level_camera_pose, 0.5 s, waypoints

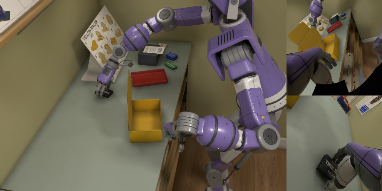R -247 1082 1450, -26 95 15, -49 0 -87, 60, tips 15 9 125, 24 83 126, 6 84 125, -10 40 66. L 91 971 943, 0 100 0, 36 0 -93, 54, tips 15 -13 124, 24 -81 125, 6 -81 126, -10 -40 66. Base. Camera 1921, -2 61 79, 100 4 0
R438770613474595515451500413060t500500500i500500500m500500500r500500500 L523743486500600500536500407054t500500500i500500500m500500500r500500500 B500500500

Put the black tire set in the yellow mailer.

R438772613473595515451500413033t500509499i500492499m500490499r500500499 Lt500500501i500501500
